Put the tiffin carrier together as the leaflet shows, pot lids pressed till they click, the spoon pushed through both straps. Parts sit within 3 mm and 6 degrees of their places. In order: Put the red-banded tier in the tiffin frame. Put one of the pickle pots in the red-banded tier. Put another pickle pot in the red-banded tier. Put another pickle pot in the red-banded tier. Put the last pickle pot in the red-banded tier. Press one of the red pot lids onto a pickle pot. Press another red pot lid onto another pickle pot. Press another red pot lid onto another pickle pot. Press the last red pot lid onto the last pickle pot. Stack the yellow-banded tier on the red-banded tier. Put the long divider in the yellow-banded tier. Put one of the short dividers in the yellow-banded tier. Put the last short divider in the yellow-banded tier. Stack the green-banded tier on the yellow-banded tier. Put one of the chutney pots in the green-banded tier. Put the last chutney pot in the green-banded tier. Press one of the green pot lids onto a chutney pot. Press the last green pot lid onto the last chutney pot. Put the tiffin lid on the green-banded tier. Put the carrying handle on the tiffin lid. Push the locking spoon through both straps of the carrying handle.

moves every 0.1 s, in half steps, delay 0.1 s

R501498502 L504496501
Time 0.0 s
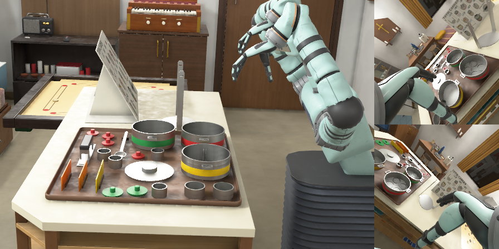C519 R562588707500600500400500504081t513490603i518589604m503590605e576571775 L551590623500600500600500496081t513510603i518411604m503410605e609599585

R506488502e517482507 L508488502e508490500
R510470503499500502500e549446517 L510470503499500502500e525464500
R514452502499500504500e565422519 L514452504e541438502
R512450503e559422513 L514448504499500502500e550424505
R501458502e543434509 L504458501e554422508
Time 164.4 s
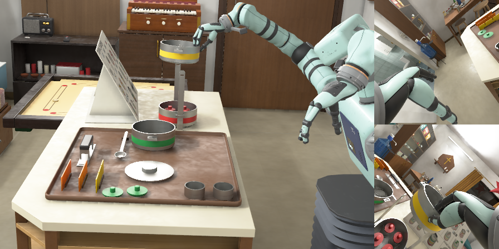C519 R513590725459591490412458479000t514533604i520544606m506543605e613596753 L576592516500600499585501552081t513510603i518411604m503410605e659581505

hold
hold
hold
Rm497487492
R503494498
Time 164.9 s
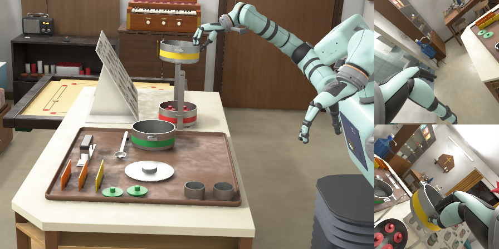C519 R513590725459591490412458479000t514533604i520544606m507543605e613596753 L576592516500600499585501552081t513510603i518411604m503410605e659581505

hold
hold
Rm499489493
R502496499
hold
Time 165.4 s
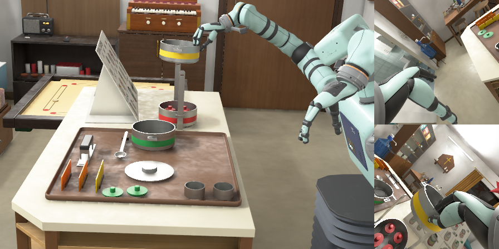C519 R514590725459591490412458479000t514533604i520544606m504543605e613596753 L576592516500600499585501552081t513510603i518411604m503410605e659581505

R503496498500496500500
R503496498502492499500t504522491m501491495
R502496499502488499500
R502496499502486499500
R502498499503486498500t502522490m503492495
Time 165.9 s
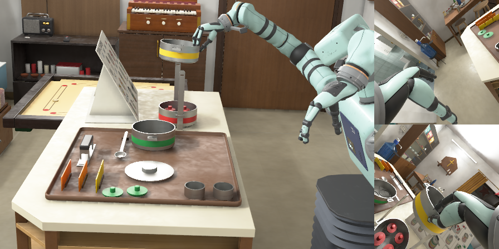C519 R513590725461591488413459473000t514533605i520545606m501542605e612597753 L576592516500600499585501552081t513510603i518411604m503410605e659581505

R502498499503488498500
R502498499502490499500
R503496498502492499500t501521491m501490494
hold
R502496499500498500500m499488493
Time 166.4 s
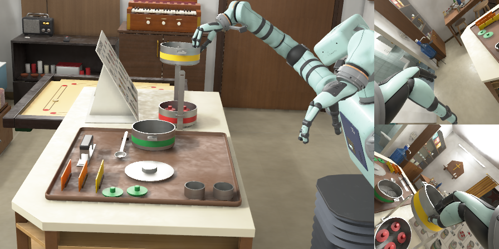C519 R513590724464593487415462463000t514533604i520545606m506544605e609598752 L576592516500600499585501552081t513510603i518411604m503410605e659581505

R502496499500498500500
hold
hold
hold
hold
hold
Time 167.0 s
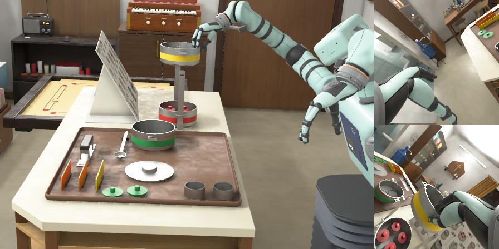C519 R513590724465593487415463463000t514533605i520545606m505544605e608598752 L576592516500600499585501552081t513510603i518411604m503410605e659581505

hold
R503504500503498500500
R504510502
R504514502502500499500
R504516499
R503526498
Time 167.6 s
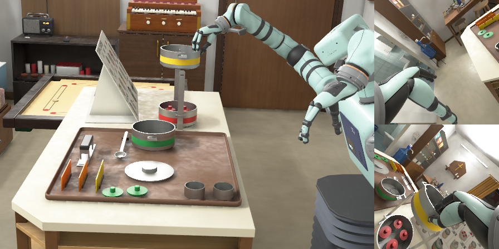C519 R513594725466593488415464461000t514533605i520545606m505544605e609598752 L576592516500600499585501552081t513510603i518411604m503410605e659581505

R503534500t500521490m499489493
R503530500
R503520498
R503510498
hold
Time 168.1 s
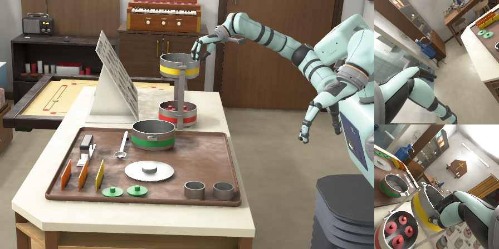C519 R513602725466593488415464462000t512533604i520544606m503544605e613598754 L576592516500600499585501552081t513510603i518411604m503410605e659581505

hold
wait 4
R504496499496500501500
R504498499492500499500
R503500500
R503504500
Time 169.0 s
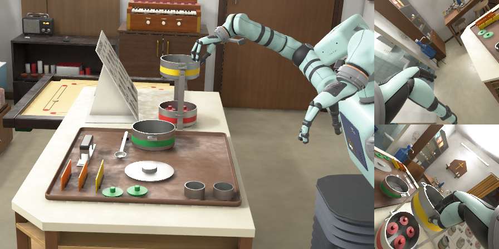C519 R514602725467593485415464463000t512533604i520544606m503543605e614598754 L576592516500600499585501552081t513510603i518411604m503410605e659581505

R504506499
R504506499
R502508499
R502510499
R503508500t500521491m501489494
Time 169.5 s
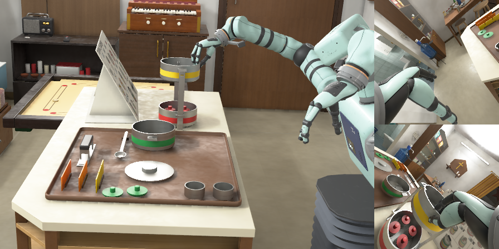C519 R514605725467593485415464463000t512533604i520544606m503543605e615598754 L576592516500600499585501552081t513510603i518411604m503410605e659581505

R504506499
hold
Rm497491495
hold
hold
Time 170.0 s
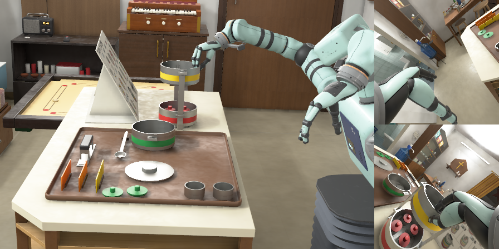C519 R514608725467593485414464463000t512533604i520544606m507543605e616597754 L576592516500600499585501552081t513510603i518411604m503410605e659581505

hold
R503518500
R503540500
R503554500501500502500
R502560499
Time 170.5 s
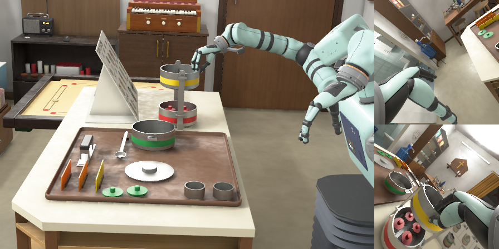C519 R514612725467593485414464463000t512533604i520544606m505544605e617597754 L576592516500600499585501552081t513510603i518411604m503410605e659581505

R502558499
R502554499
R503542500
R504530499
R503518498501500502500
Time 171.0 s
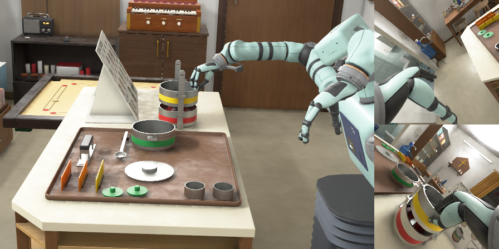C519 R513628725467593485415464463000t512533604i520544606m505544605e619597755 L576592516500600499585501552081t513510603i518411604m503410605e659581505

R502510499
R503504500
hold
hold
hold
